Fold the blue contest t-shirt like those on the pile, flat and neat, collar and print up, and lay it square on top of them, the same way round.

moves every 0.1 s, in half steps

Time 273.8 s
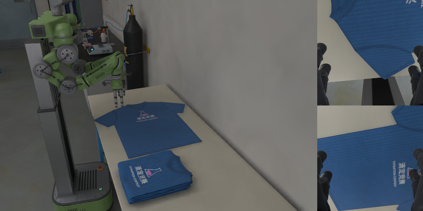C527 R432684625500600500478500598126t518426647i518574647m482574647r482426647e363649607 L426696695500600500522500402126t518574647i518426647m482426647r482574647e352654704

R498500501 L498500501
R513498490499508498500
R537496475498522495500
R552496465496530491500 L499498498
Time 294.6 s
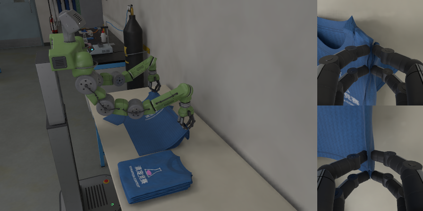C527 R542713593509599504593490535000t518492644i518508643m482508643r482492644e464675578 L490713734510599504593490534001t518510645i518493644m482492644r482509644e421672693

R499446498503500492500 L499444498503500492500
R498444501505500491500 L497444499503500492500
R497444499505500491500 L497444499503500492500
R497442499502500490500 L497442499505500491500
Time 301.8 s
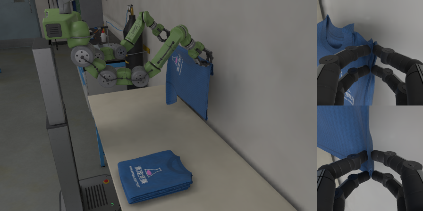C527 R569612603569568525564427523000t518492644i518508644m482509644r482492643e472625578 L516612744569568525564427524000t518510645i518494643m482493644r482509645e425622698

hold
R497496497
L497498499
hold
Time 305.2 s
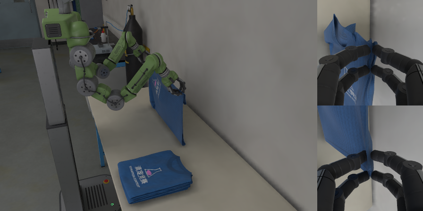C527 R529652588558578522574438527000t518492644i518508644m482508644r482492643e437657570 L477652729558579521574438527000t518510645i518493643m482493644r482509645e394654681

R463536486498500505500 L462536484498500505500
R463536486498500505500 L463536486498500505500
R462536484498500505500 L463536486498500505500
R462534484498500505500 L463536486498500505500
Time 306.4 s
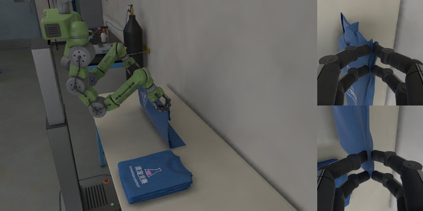C527 R508673580551584519579446529000t518492644i518508644m482508644r482492643e415666568 L456673721550585518579447529000t518510645i518493643m482493644r482509645e376663668

hold
hold
hold
L495498498
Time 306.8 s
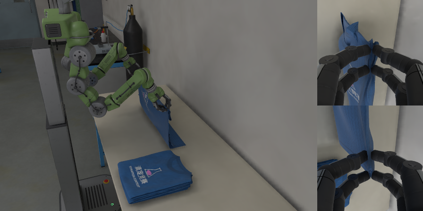C527 R509674580550584519579446529000t518492644i518508644m482508644r482492643e415666568 L456673722550585518580447529000t518510645i518493643m482493644r482509645e376663668

hold
hold
hold
hold
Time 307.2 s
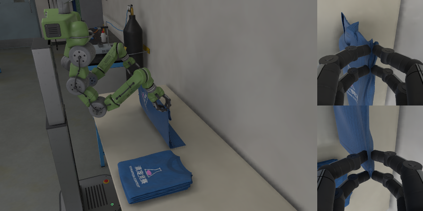C527 R508674580550584519579446529000t518492644i518508644m482508644r482492643e415666568 L456673721550585518580447529000t518510645i518493643m482493644r482509645e376663668

hold
hold
hold
hold
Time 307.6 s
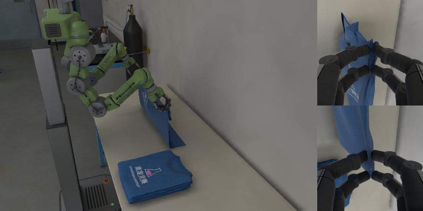C527 R508674580550584519579446529000t518492644i518508644m482508644r482492643e415666568 L456673721550585518580447529000t518510645i518493643m482493644r482509645e376663668

hold
hold
hold
hold
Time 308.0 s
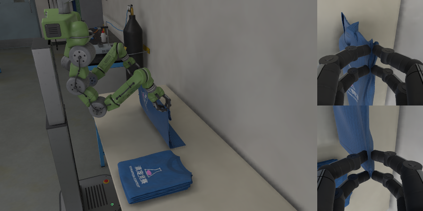C527 R508674580550584519579446529000t518492644i518508644m482508644r482492643e415666568 L456673721550585518580447529000t518510645i518493643m482493644r482509645e376663668

hold
hold
hold
hold
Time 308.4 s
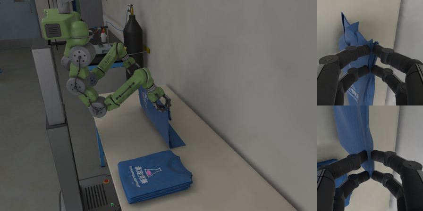C527 R508674580550584519579446529000t518492644i518508644m482508644r482492643e415666568 L456673721550585518580447529000t518510645i518493643m482493644r482509645e376663668

hold
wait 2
R500498500 L500498500
R503498501 L503498503 B498500500
R505498502 L506500504 B496500500
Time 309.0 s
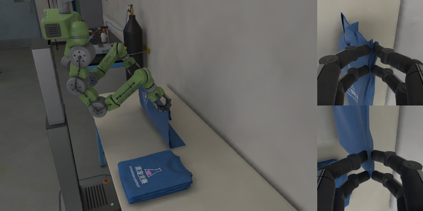C527 R509674581550585519579447529000t518492644i518508644m482508644r482492643e415666568 L457674722550585518580447529000t518510645i518493643m482493644r482509645e376663668

R507498501 L506498504 B494500500
R510498502 L508496503 B493500500
R513498505 L512498503 B491500500
R516498506 L516500506 B490500500
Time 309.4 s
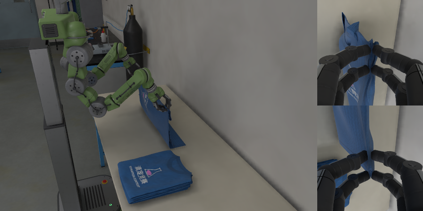C527 R509674580550585519579447529000t518492644i518508644m482508644r482492643e415666567 L456674721550585518580447529000t518510645i518493643m482493644r482509645e376662669

R519498507 L519498507 B489500500
R521498508 L521496508 B488500500
R523498507 L522498510 B487500500
R524498509 L525498511 B486500500
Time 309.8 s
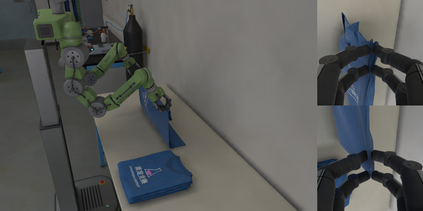C527 R509674580550585519579447529000t518492644i518508644m482508644r482492643e414665566 L457674722550585518580447529000t518510645i518493643m482493644r482509645e374662670

R524498509 L525498511 B485500500
R525498511 L524498509 B485500500
R526496510 L526498510 B484500500
R529498511 L529496511 B484500500
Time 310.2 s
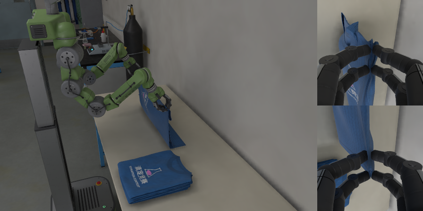C527 R509674580550585519579447529000t518492644i518508644m482508644r482492643e414664564 L457674722550585518580447529000t518510645i518493643m482493644r482509645e373661670

R529498511 L529498511 B484500500
R529498511 L529498511 B484500500
R528498509 L527498512 B483500500
R526498510 L526498510 B484500500
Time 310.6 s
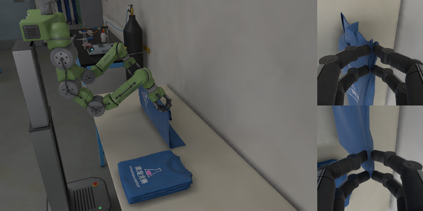C527 R509674580550585519579447529000t518492644i518508644m482508644r482492643e413662563 L457674722550585518580447529000t518510645i518493643m482493644r482509645e371659671

R524496509 L524498509 B485500500
R524498509 L525498511 B485500500
R526498510 L525498511 B485500500
R524498509 L523496507 B487500500
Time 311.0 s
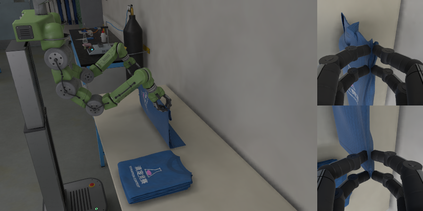C527 R509674580550585519579447529000t518492644i518508644m482508644r482492643e412660562 L457673722550585518580447529000t518510645i518493643m482493644r482509645e370657671

R519498507 L520496506 B488500500
R519498507 L519500507 B489500500
R516498506 L517498508 B490500500
R513498505 L513496505 B492500500
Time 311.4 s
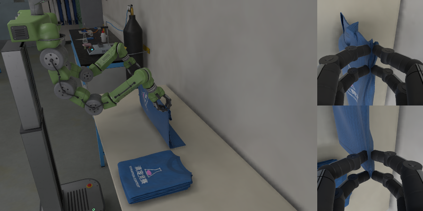C527 R509674581550584519579447529000t518492644i518508644m482508644r482492643e411658561 L457673722550585518580447529000t518510645i518493643m482493644r482509645e369655672

R511498504 L511498504 B493500500
R510496502 L508500503 B494500500
R505498502 L503498503 B496500500
L501498502 B497500500
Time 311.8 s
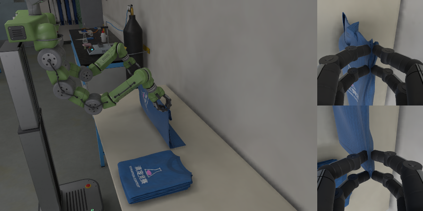C527 R509674581550584519579446529000t518492644i518508644m482508644r482492643e410658560 L457673722550585518580447529000t518510645i518493643m482493644r482509645e368655671

R500498500
hold
hold
hold
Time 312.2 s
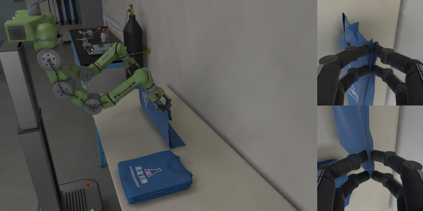C527 R509674581550584519579446529000t518492644i518508644m482508644r482492643e410658560 L457674722550585518580447529000t518510645i518493643m482493644r482509645e368655671

hold
hold
Re503496501 Le509512505
L497498499
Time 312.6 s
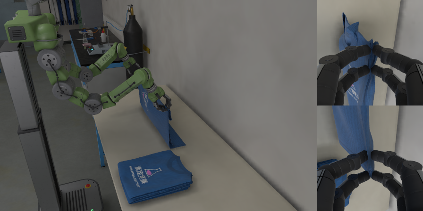C527 R509674580550584519579446529000t518492644i518508644m482508644r482492643e410657560 L456674722550585518580447529000t518510645i518493643m482493644r482509645e368656672

hold
hold
hold
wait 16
R484512494 L484512494
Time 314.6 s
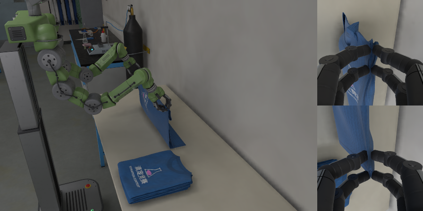C527 R509674580550584519579446529000t518492644i518508644m482508644r482492643e410657560 L456674722550585518580447529000t518510645i518493643m482493644r482509645e368656672

R471526489499500503500 L468526488499500503500
R463532486 L463532486
R463532486499500503500 L464532488499500503500
R465534485 L466532487499500503500
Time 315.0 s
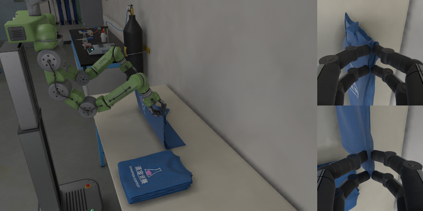C527 R501681578549585518580448530000t518492644i518508644m482508644r482492643e403661559 L449681719548586518581449530000t518510645i518493643m482493644r482509645e362660668

R467532486499500503500 L466532487499500503500
R466534489498500505500 L466534487499500503500
R466534487 L466534487499500503500
R466532487499500503500 L466532487499500503500
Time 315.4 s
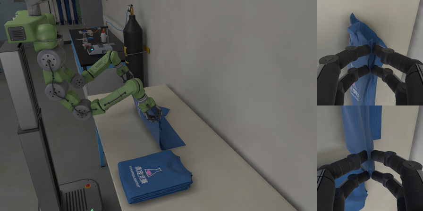C527 R494689575546587517581450530000t518492644i518508644m482508644r482492643e395665558 L442689716547587517582450530001t518510645i518493643m482493644r482509645e356664664

R466530487499500503500 L466532487497500503500
R466532487499500503500 L466532487498500505500
R466532487499500503500 L466532489
R466532487499500503500 L466532487
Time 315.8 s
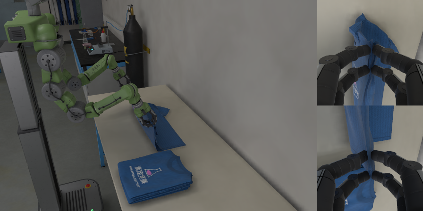C527 R487696572545588517582452531000t518492644i518508644m482508644r482492643e388668557 L434696714544588516583453530001t518510645i518493643m482493644r482509645e350667660

R466532487499500503500 L466532487499500503500
R466534487499500503500 L466532487
R466532487499500503500 L466532487499500503500
R466532487500500504500 L466532487499500503500
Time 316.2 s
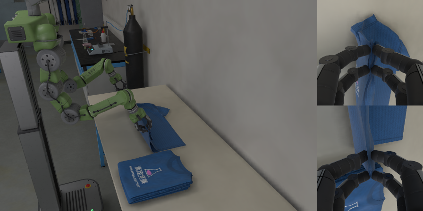C527 R479704570543589516583454531000t518492644i518508644m482508644r482492643e380670556 L427704711543589516584455531001t518510645i518493643m482493644r482509644e343669656

R466532487 L467532486499500503500
R466532487497500503500 L467532486499500503500
R466532487 L466534487499500503500
R466534487499502503500 L466532489499500503500
